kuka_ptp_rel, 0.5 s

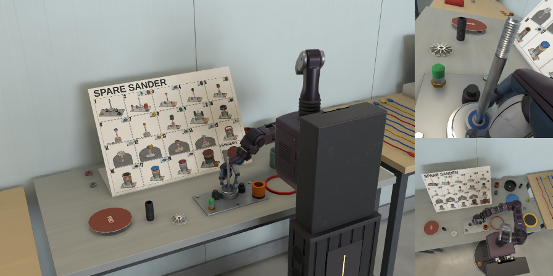R joints 72 20 -93 119 61 -46 53, 309 150 49, -39 24 -89, 51 86 1, 15, tips 12 20 104, 12 57 105, 5 37 53, -9 36 47, -18 35 43. Torso joints 616. Base. Camera -1074 844 952, 83 -37 -42, -42 -91 -4

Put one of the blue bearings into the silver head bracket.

GRIP(36.7)
SET_thumb({thumb_x -1.0, thumb_y -24.2, thumb_z 1.2})
SET_index({index_x -1.1, index_y 23.6, index_z 1.3})
SET_middle({middle_x 0.0, middle_y 0.0, middle_z 5.1})
SET_ring({ring_x 0.3, ring_y -2.3, ring_z 2.5})
SET_little({little_x -0.3, little_y -2.1, little_z 3.9})
